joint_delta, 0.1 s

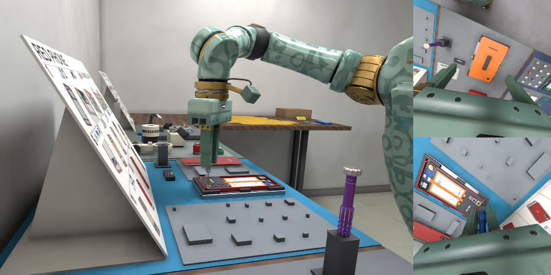R joints 135 44 -120 100 -100 91 -110, 568 -245 77, 0 0 -100, 75 67 0, 19. L joints 138 44 -95 97 159 -128 101, 535 225 234, 0 0 -100, 0 100 0, 110. Torso joints 142. Base. Camera 807 268 221, -40 -90 -18, -91 40 5

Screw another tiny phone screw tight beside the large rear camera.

R512493477500517483214500 L501499500499501499500500 B500500500
